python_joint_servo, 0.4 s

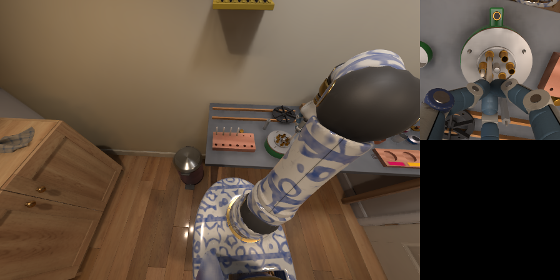R joints 35 12 -6 103 1 65 -108, 375 -268 186, 0 0 -100, 41 91 0, 0, tips 0 -8 147, 7 4 148, -7 4 148. Torso joints 537. Base. Camera 11 147 672, 56 -3 -83, -5 -100 0
arm.servo_j([0.619, 0.206, -0.098, 1.803, 0.023, 1.130, -1.878])
arm.gripper.move(0.000)
arm.move_thumb(0.000, -0.008, 0.147)
arm.move_index(0.007, 0.004, 0.148)
arm.move_middle(-0.007, 0.004, 0.148)
torso.move(0.537)
base.move(0.000, 0.000, 0.000)

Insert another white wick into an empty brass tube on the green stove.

arm.servo_j([0.619, 0.209, -0.098, 1.808, 0.024, 1.121, -1.879])
arm.move_thumb(0.000, -0.002, 0.145)
arm.move_index(0.000, 0.000, 0.144)
arm.move_middle(0.000, 0.000, 0.144)
